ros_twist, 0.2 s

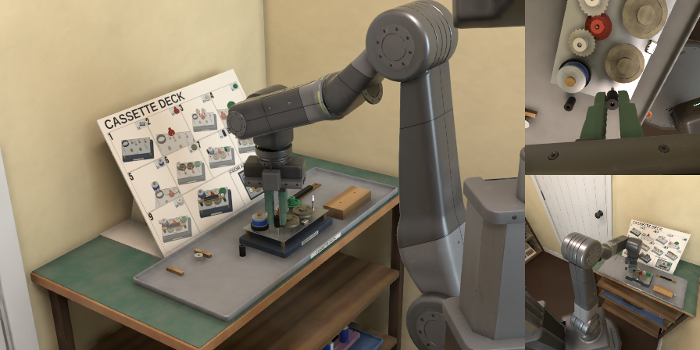R 398 246 877, 0 -1 -100, -29 -96 1, 12. Base. Camera -882 353 1531, 91 -6 -40, -8 -100 -4

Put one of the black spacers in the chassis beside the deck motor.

twist: {linear: {x: 0.000, y: -0.001, z: -0.043}, angular: {x: 0.00, y: 0.00, z: 0.00}}
gripper: {position: 0.007}
cmd_vel: {linear: {x: 0.000, y: 0.000}, angular: {z: 0.00}}
